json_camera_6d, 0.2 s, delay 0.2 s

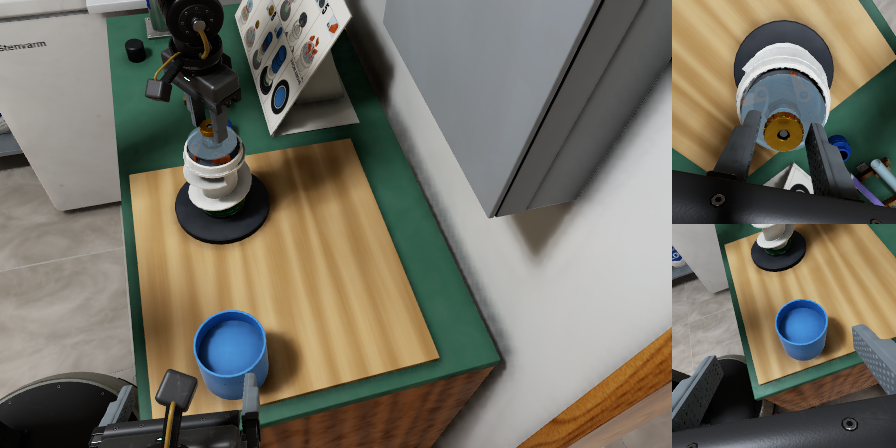R -146 169 554, -11 -25 96, 99 -8 10, 110. L -195 -151 857, -6 58 81, -76 -56 34, 39. Camera 837, 6 -58 -81
{"right": {"position": [-0.146, 0.169, 0.554], "rotation": [-0.051, -0.966, -0.254, 0.992, -0.078, 0.098], "gripper": 0.110}, "left": {"position": [-0.195, -0.151, 0.857], "rotation": [-0.653, 0.594, -0.471, -0.755, -0.560, 0.340], "gripper": 0.039}}

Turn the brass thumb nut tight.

{"right": {"position": [-0.146, 0.169, 0.554], "rotation": [-0.050, -0.966, -0.254, 0.992, -0.078, 0.098], "gripper": 0.110}, "left": {"position": [-0.195, -0.152, 0.856], "rotation": [-0.052, 0.812, -0.581, -0.997, -0.079, -0.021], "gripper": 0.039}}
